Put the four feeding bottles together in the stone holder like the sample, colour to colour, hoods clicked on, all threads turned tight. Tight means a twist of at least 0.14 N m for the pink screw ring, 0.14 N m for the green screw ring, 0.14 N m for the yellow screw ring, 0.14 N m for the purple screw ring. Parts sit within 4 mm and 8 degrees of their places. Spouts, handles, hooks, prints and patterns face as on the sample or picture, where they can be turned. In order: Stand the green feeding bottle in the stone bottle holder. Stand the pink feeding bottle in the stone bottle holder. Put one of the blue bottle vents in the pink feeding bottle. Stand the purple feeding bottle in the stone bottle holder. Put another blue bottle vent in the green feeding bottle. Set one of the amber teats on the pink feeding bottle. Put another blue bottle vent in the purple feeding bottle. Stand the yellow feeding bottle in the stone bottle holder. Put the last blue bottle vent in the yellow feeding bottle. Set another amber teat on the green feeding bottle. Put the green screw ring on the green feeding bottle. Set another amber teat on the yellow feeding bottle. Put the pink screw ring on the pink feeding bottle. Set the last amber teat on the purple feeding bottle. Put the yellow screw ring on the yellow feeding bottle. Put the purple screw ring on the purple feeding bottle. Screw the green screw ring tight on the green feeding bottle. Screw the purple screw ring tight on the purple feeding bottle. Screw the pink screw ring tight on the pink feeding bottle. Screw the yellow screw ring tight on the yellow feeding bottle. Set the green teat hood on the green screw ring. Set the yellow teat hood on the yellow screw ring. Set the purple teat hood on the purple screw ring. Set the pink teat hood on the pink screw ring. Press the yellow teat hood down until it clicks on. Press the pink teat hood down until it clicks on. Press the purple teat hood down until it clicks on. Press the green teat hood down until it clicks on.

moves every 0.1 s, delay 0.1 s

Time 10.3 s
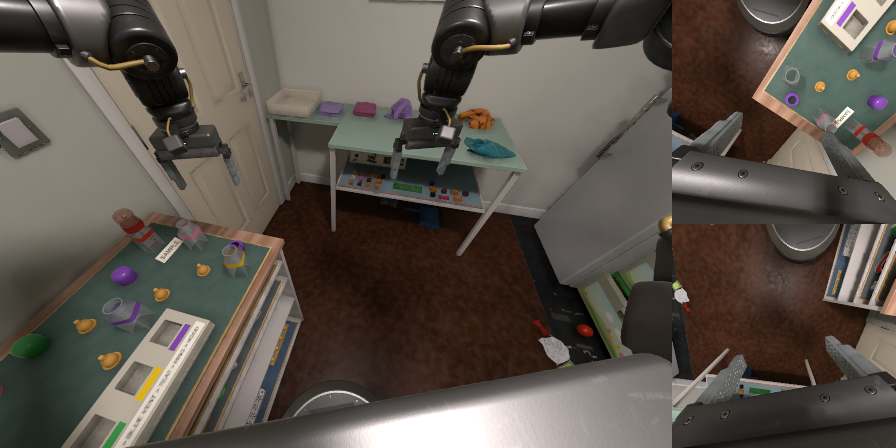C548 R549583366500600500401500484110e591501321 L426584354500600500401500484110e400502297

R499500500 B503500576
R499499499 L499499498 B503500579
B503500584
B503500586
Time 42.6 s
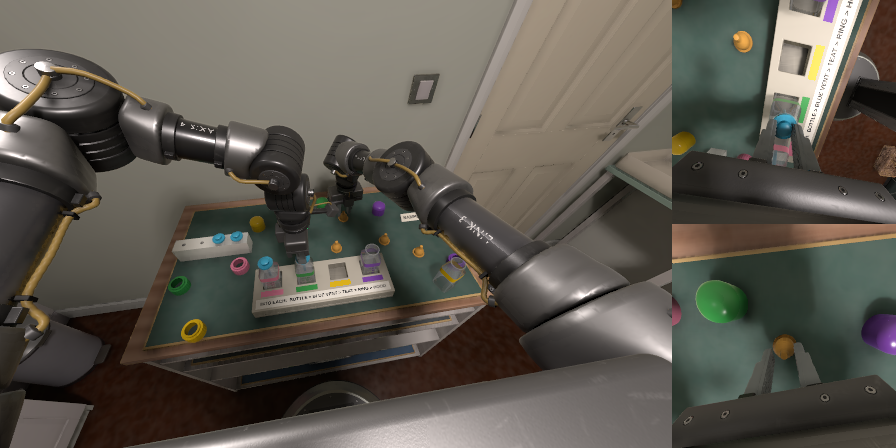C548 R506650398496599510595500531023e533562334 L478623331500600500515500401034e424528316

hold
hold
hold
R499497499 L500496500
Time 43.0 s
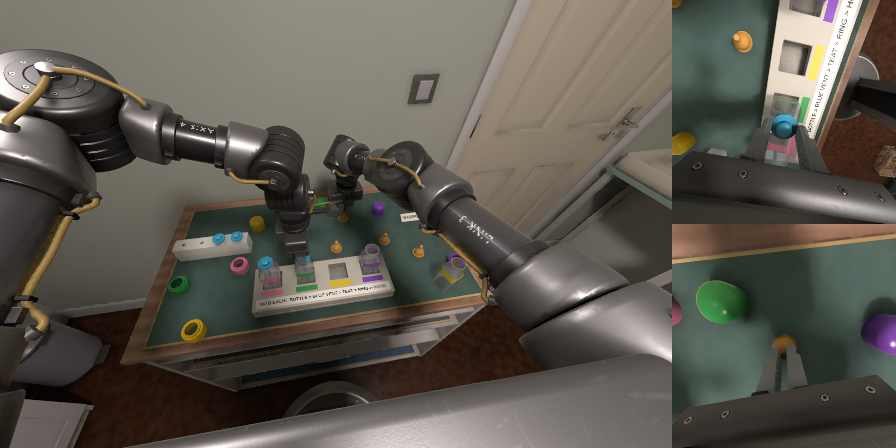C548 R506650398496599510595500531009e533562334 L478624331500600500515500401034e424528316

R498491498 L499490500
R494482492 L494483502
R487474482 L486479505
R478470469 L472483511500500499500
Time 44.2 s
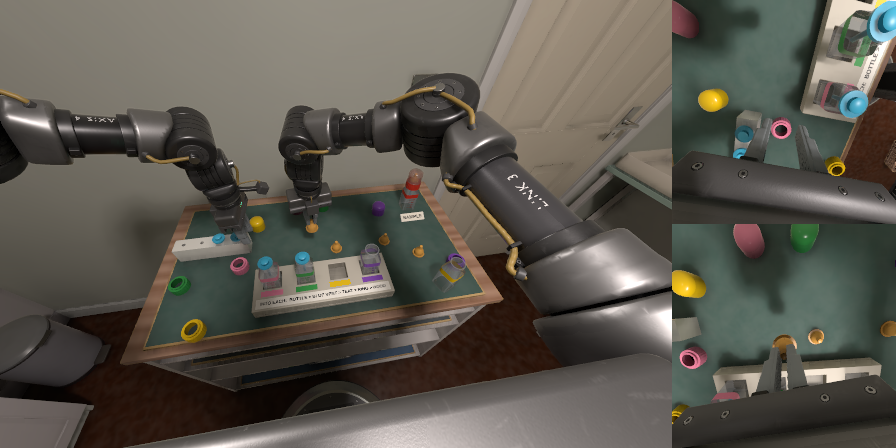C548 R477622359496599511595500531009e535535334 L433624348507600500514499401034e391529305

R464473451e471473483 L442517523501500498500
R464475451e470476481 L449515520501500498500
R465477452e468476478 L458513517
R468484457e469483479 L469509513501500499500
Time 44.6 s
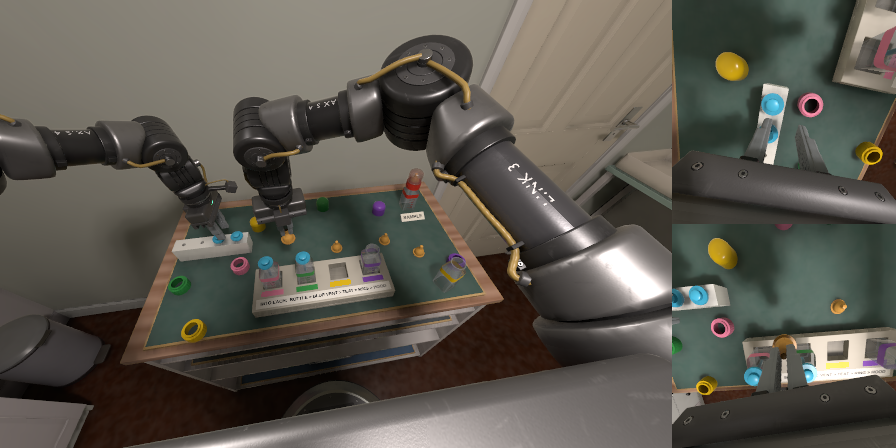C548 R464612340496599510595500531009e524524326 L413630356510600501514499401034e385534302

R473493463 L479506509e494513499
R480499472 L488503505
R487501482 L495502502500500500500
R493501491
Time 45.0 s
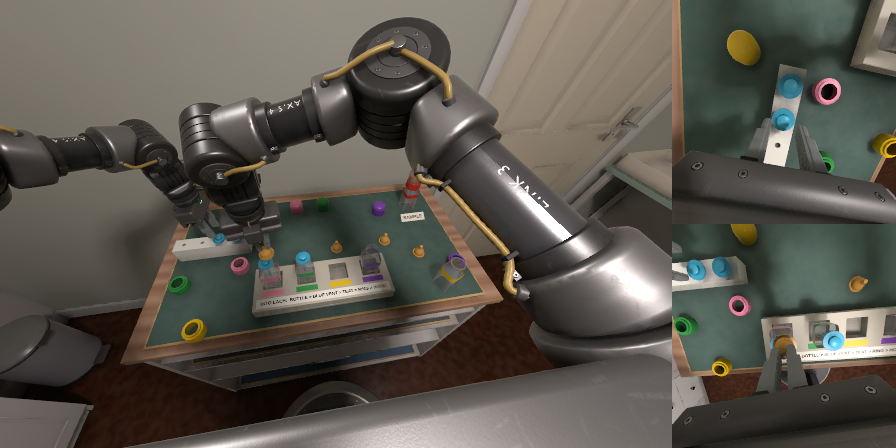C548 R456611328497599510595500531009e516523321 L407632358510599501514500401034e384538302

hold
R500500498
hold
R500500500
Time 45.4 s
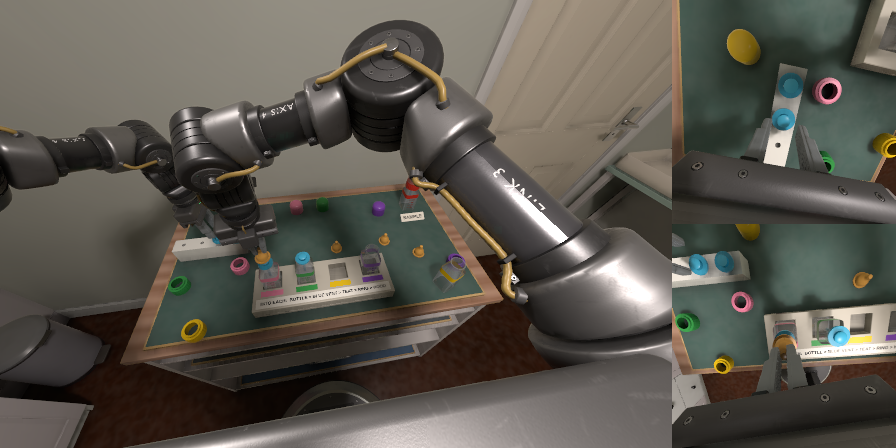C548 R455611327496599510595500531009e515523321 L407632358510599501514500401034e383538302

R500501500
R500504500 L501504500
R501508499 L501510500
R501512499 L501516500
R500514500 L500517501
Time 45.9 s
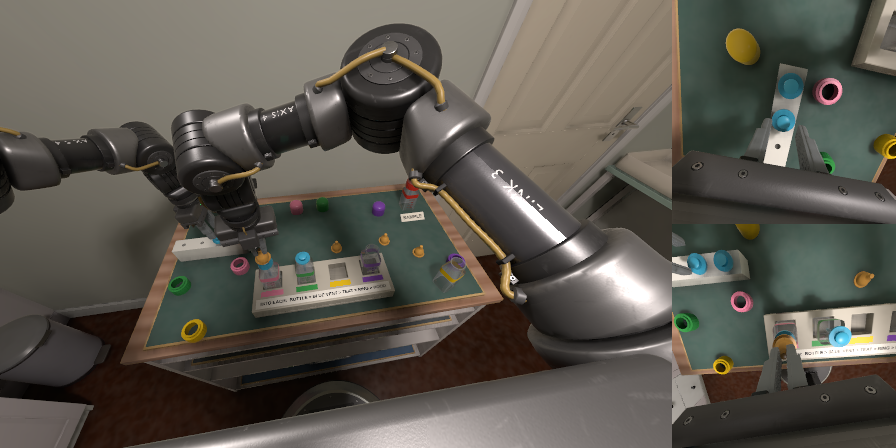C548 R455613327496599510595500531009e515525322 L407634358510599501514500401034e384540303

R500512500 L500514500
R500508500 L500509500
R501504500
hold
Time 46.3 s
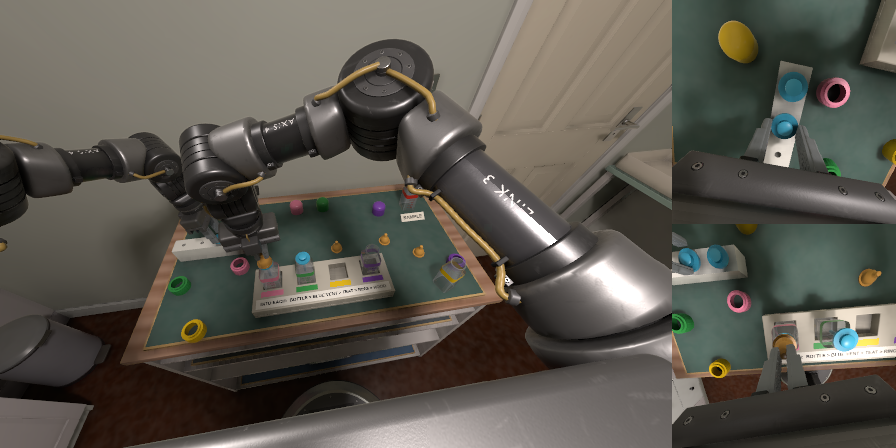C548 R455617327496599510595500531009e515527322 L407639358510599501514500401034e384542303

hold
hold
R500501500500500499540 L500500500500500500479
R500501500500500499540 L500500500
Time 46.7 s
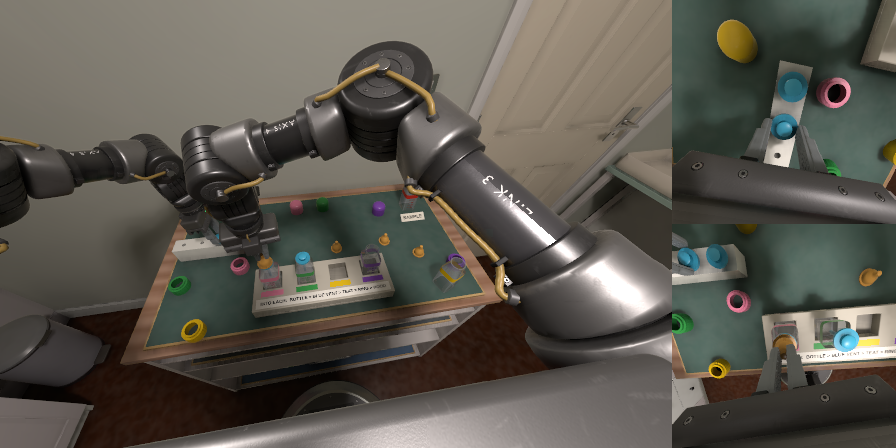C548 R455617327496599510595500531009e515527322 L407639358510599501514500401034e384543303

R500501500500500499540
R500500500500500500540
R501499500500500500540
R501499500500500500527
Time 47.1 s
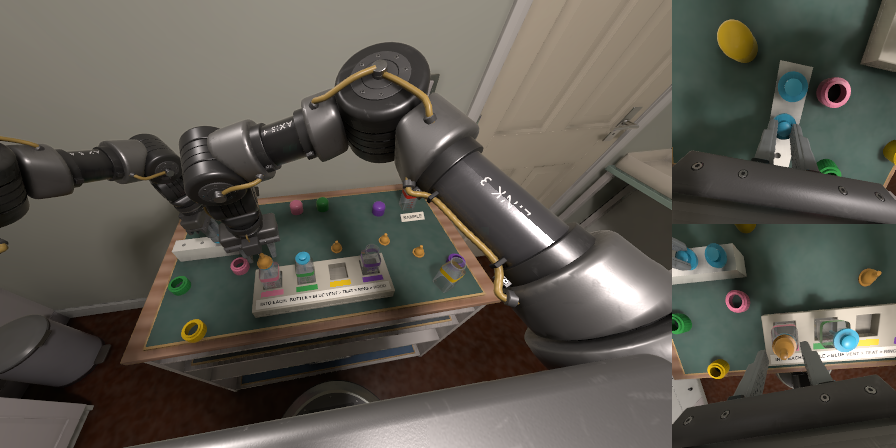C548 R455617327497599510595500531060e514527322 L407639358510599501514500401018e384543303

hold
L500500500500500500494
R500499499 L500499500
R504494499 L500493500
R510488500500499500500 L500484500
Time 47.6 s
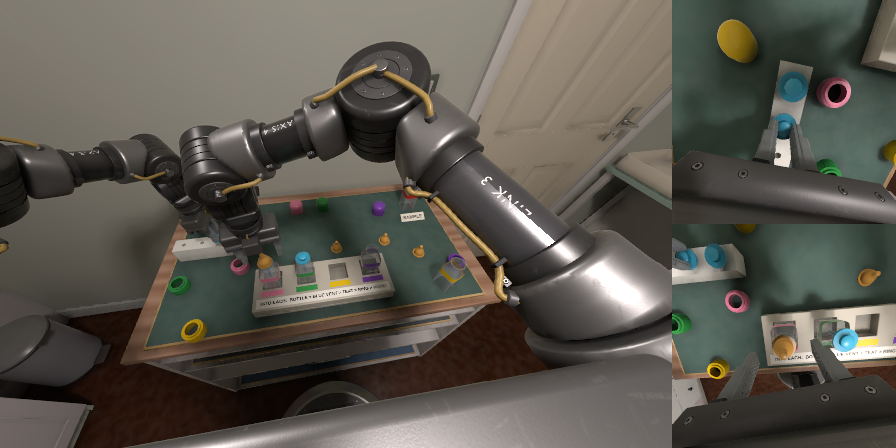C548 R455617327497599510595500531072e515527322 L407639358510599501514500401018e384542303

R523480501 L501468500
R536478501499498500500 L502454500
R551485501499497500500 L503447499
R563497501498496499500 L508449498
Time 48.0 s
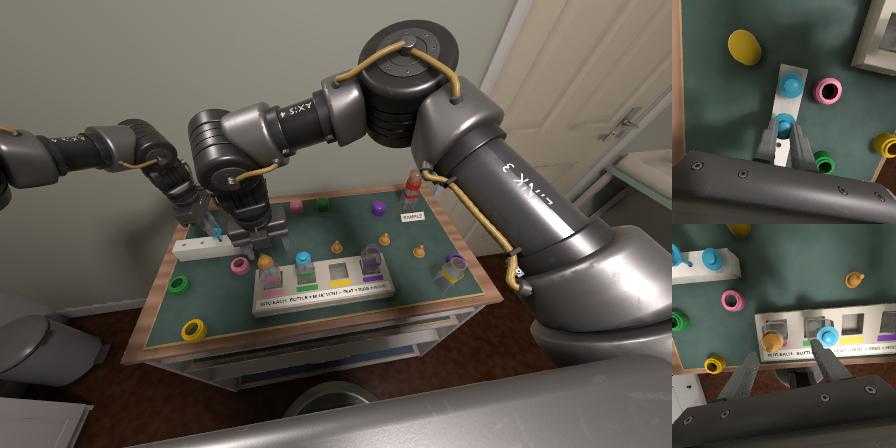C548 R464610327497600509594500533072e527521327 L407626358511599502514500401018e383533301

R569505501498496499500 L520460497
R570509501498497499500e564500517 L534473494
R571510501498497499500e565501513 L549484491
R572510501498496499500e567502509 L560488489
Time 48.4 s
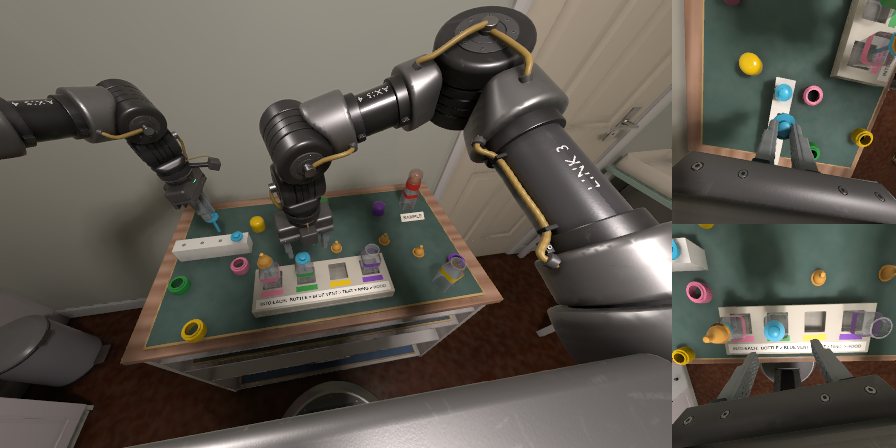C548 R490612328497600507593500537072e551521334 L416612357510599502514500401018e386525301

R571509501498496499500e567504505 L567489488
R570510501498496499500e566506500 L568490488
R570510501498496499500 L568490488
R570509501498496499500 L568490487
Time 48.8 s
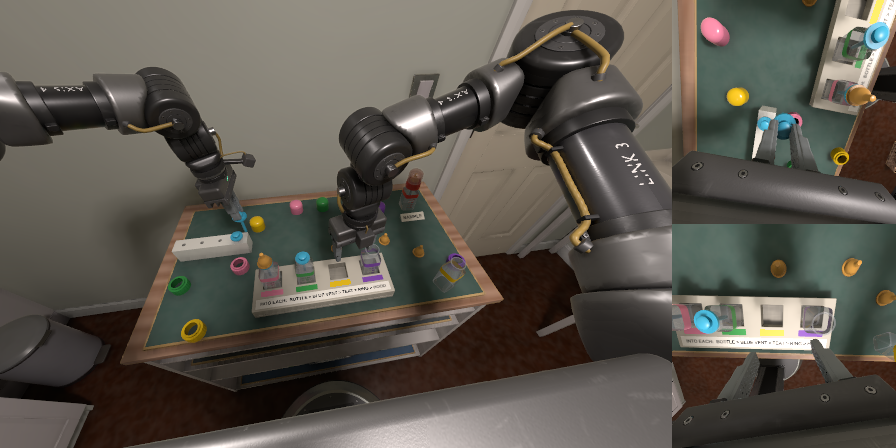C548 R517615329498600505591500542072e577523335 L440608353510599502514500401018e397522306

R570509501498497499500 L568489487
R571510501499497498500 L567490487
R571510501499496498500e566510475 L567490488e548492511
R569509501499496499500e565510469 L567490488e551492509
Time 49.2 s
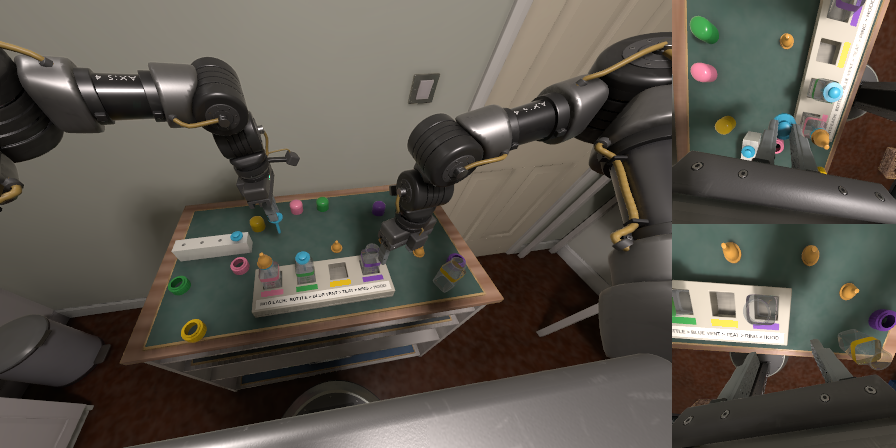C548 R544619330499600503589500546072e604528329 L466604348510599501514500401018e414520311

R568509501498496499500e563512465 L568489488e554492506
R564509501498497499500e556514464 L567490487
R556509501499497499500 L567490488
R545508501499498499500 L567490488
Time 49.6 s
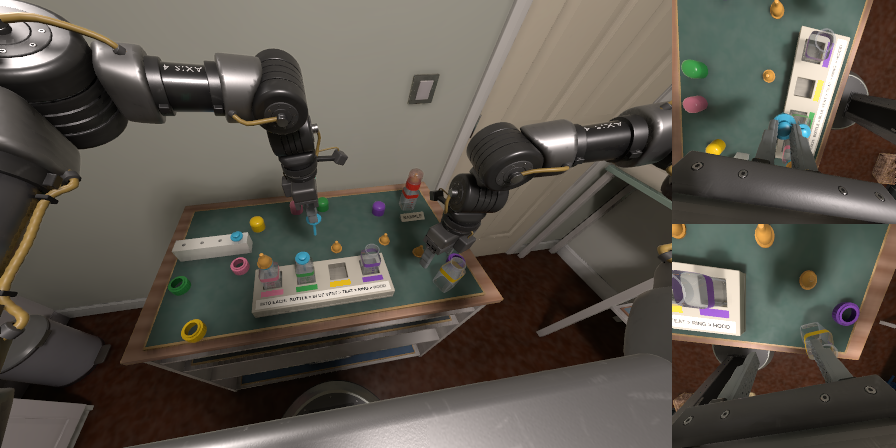C548 R569623331499600500586500551072e627533315 L492600344510599501514500401018e435518314

R531506500 L563490488
R519504500500499499500 L559492489
R509502500 L548498491
L537508493
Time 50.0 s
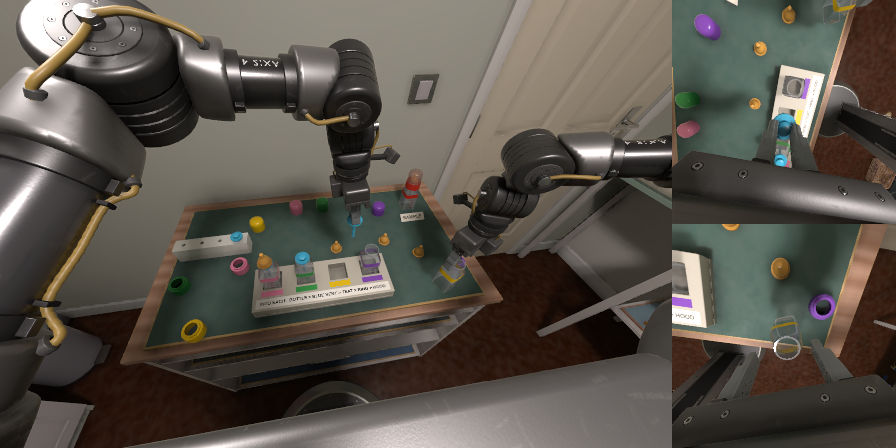C548 R581625331500600500585500553072e633536309 L516597340510599501514500401018e457517311

L522524496
L510538498
L503544500
L500540500
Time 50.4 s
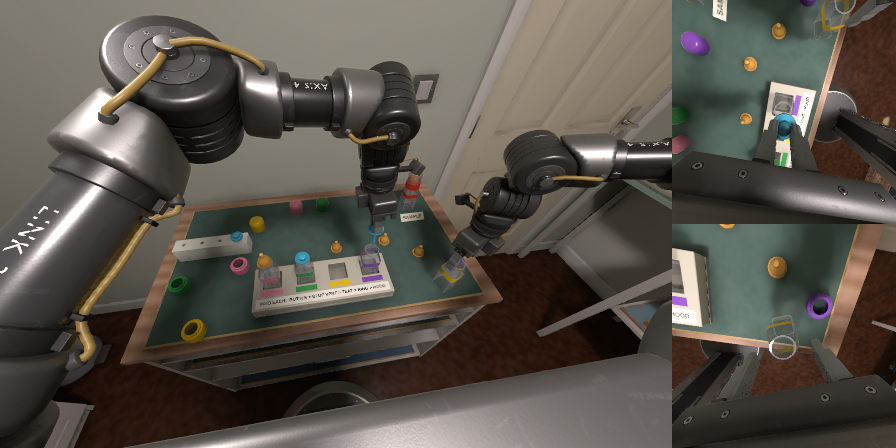C548 R581625331500600500585500553072e633536309 L525607339510599501514500401018e463526312

L500529500
L499518500
L499509500
L499503500
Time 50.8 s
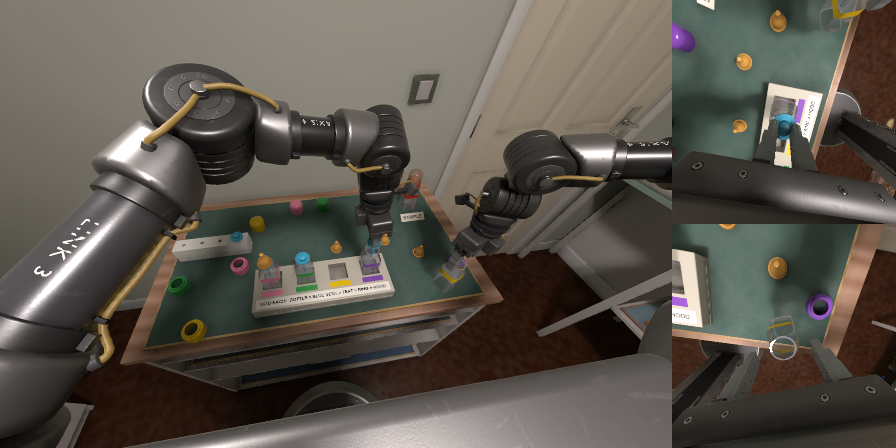C548 R581625331500600500585500553072e633536309 L525618339510599501514500401018e463531314

hold
hold
R500505500 L500503500
R499511500 L501507500
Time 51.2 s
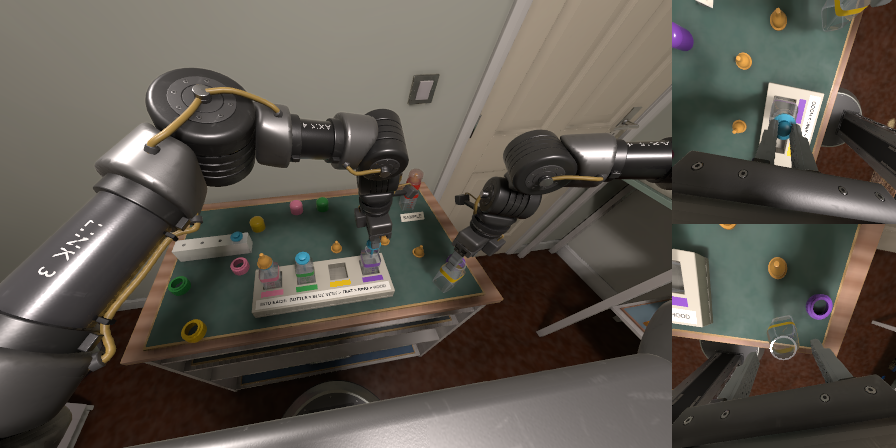C548 R581626331500600500585500553072e633536310 L525618339510599502514500401018e463532314

R499520500 L500511500
R499526500500501500500 L500512500
R500527500 L499511500
R500523500 L500507500
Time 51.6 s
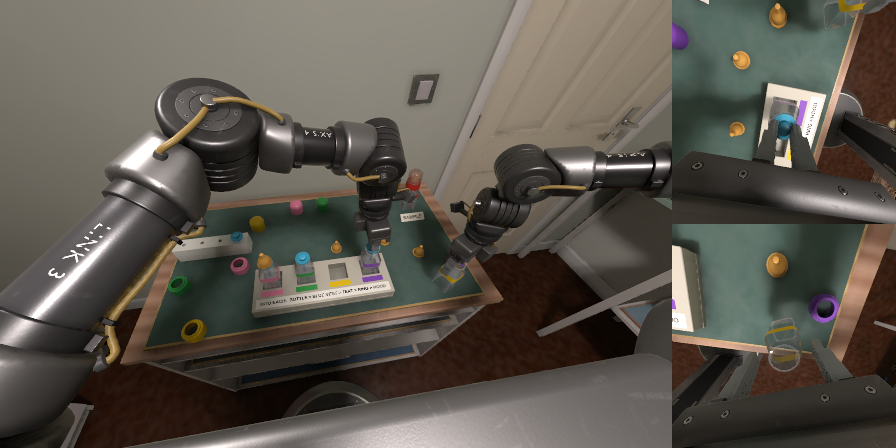C548 R581635331501600500585500552072e632541312 L525623339510599501514500401018e464535314

R500516500
R500510499e498504502 L500501499
Re499499501
R500501500
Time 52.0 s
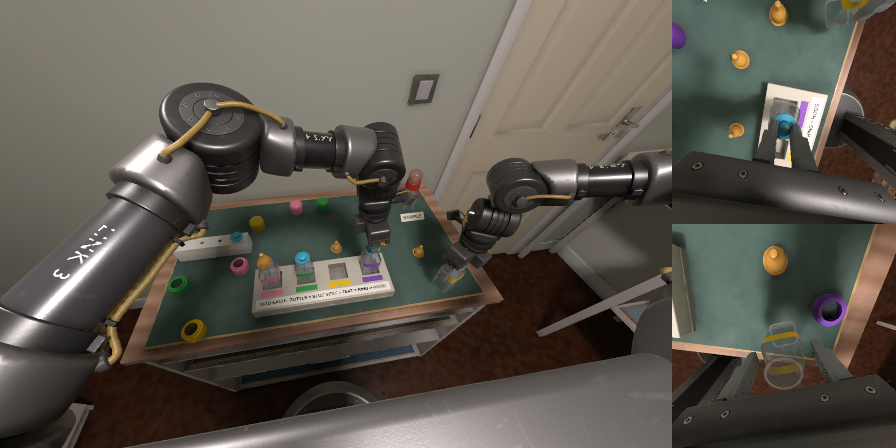C548 R581639331500600500585500552072e632543313 L525623339510599502514500401018e464535314

hold
L500500500
hold
R499500500500500500473 L500500500500500500516
hold
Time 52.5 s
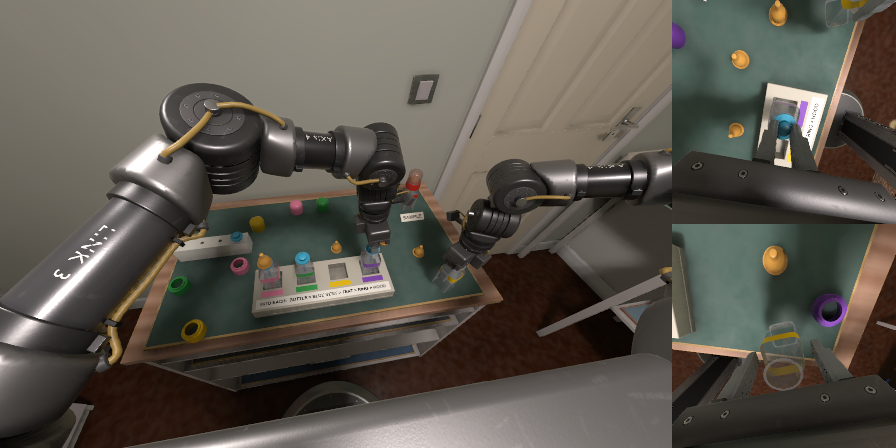C548 R581640331500600500585500552072e632543313 L525623339510599501514500401018e464535314

hold
hold
hold
hold
R499496500 L499496500
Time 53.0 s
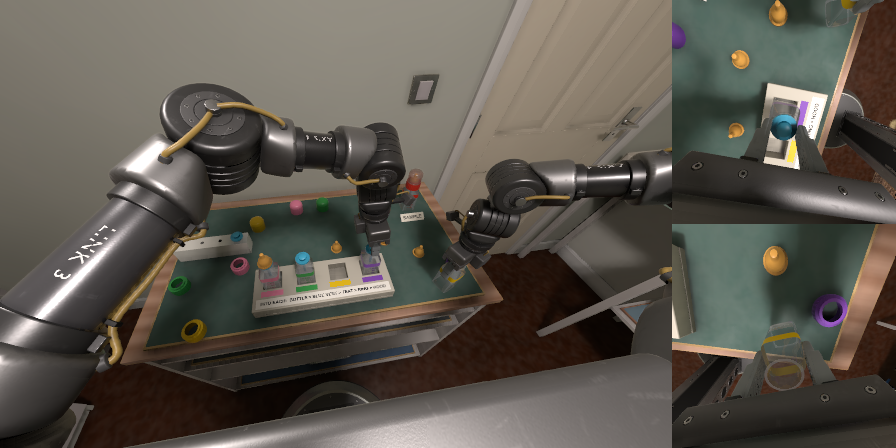C548 R581640331500600500585500552050e632543313 L525624339510599501514500401034e464535314

R498489500500501500500 L499489500
R490478500500506500500 L493483501
R479468501500515500500 L483481503
R464461502500524500500 L468487507500499501500
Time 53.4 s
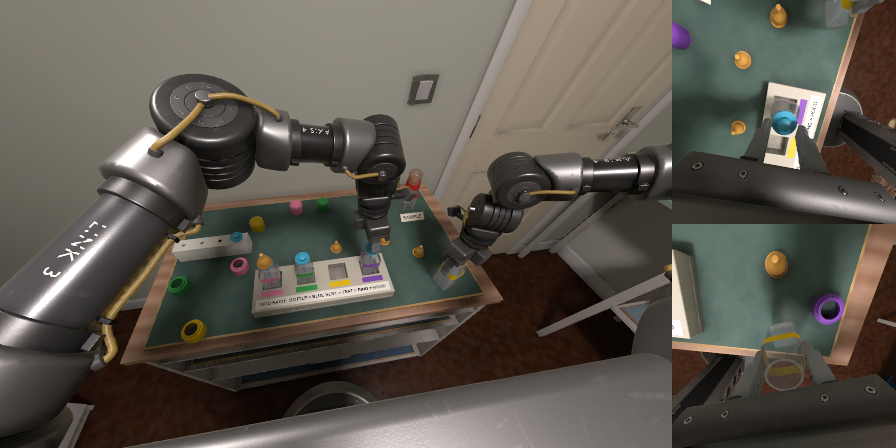C548 R577633331500600500590500544050e629539314 L522618340510599502514500401034e460531315

R452458503500532500500e464466523 L452497510
R445458504499537500500e452458525 L440506514499500502500
R443457504499539500500e448453521 L433510515
R443458504499540500500e449458517 L433510515499500502500
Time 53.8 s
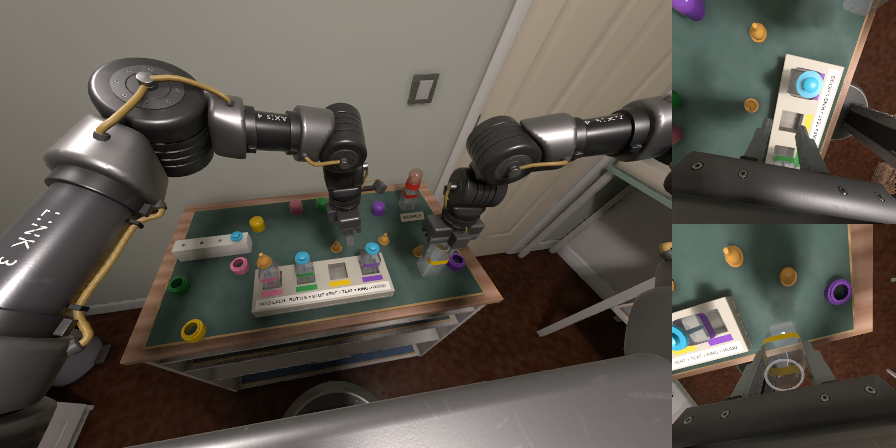C548 R558616332500600500600500500050e614524322 L502619344508600501515500401034e444530317

R445458502500540500500e451464512 L432511514500500502500
R443462503500541500500e449470511 L433510514500500502500
R440468504500542500500e446476511 L433511514500500502500
R436479504500545500500e442485513 L432510515500500502500
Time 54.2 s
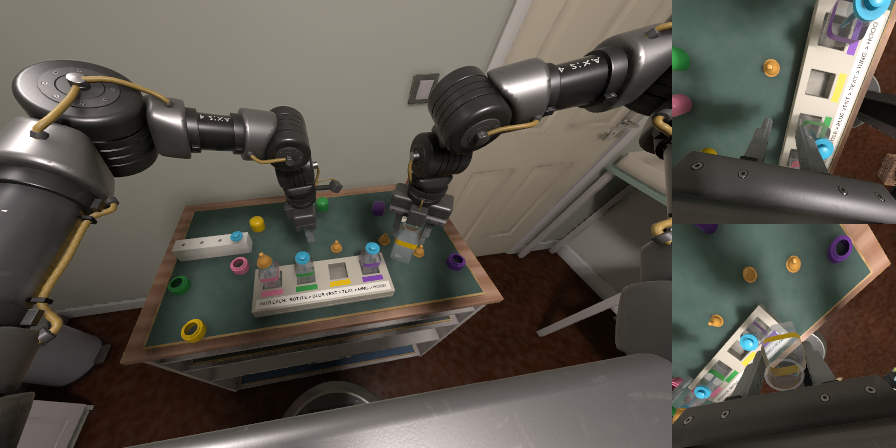C548 R536601334501600500586499449050e593512327 L476623349506600501515500401034e424531317

R434491504500546500500e440494514 L431511515500500503500
R440506503500542501500e444506514 L431511515
R450519503500535501500 L432510515499500502500
R462534503501528501500 L434510515499500502500
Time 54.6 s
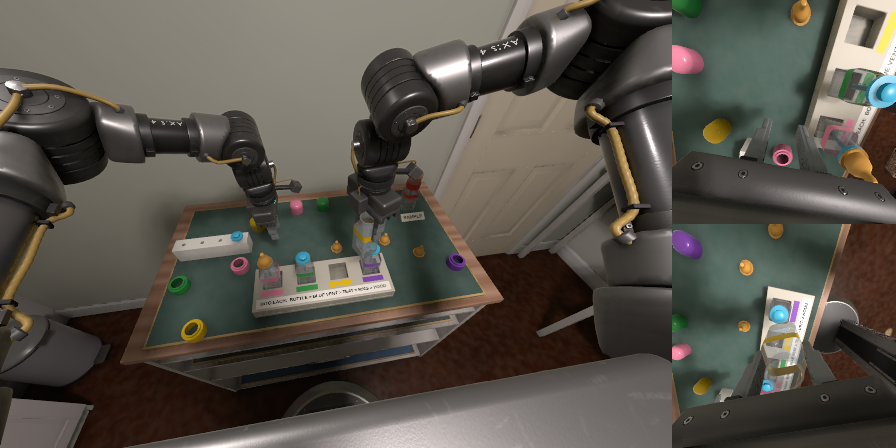C548 R514602334500600499547499412050e572512332 L450627355504600500515500401034e408532313

R471547502500522500500 L436509515500500503500
R478552502500517500500 L443509513
R484547501500512500500 L452507511500500502500
R488535501501509501500 L464505508
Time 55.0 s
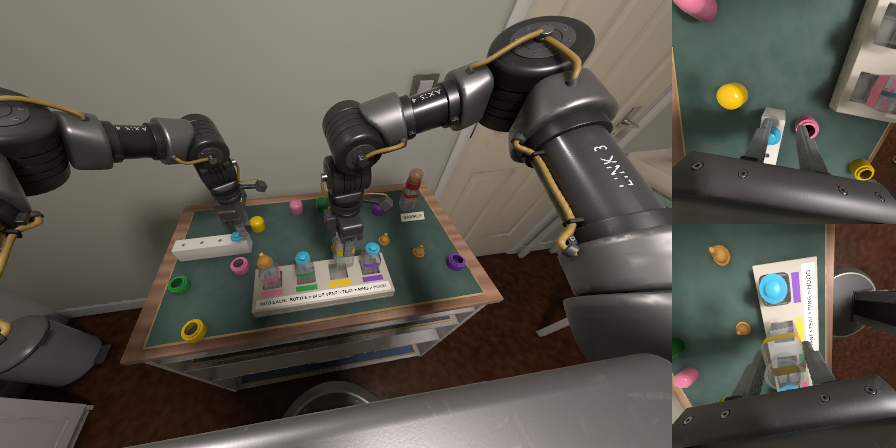C548 R504620335501600499523499403050e560527337 L427631359501600500515500401034e399534310

R492523500501506501500e489515503 L476503505
R496513500e493507501 L487501502
R499505500500501500500 L495500501
hold
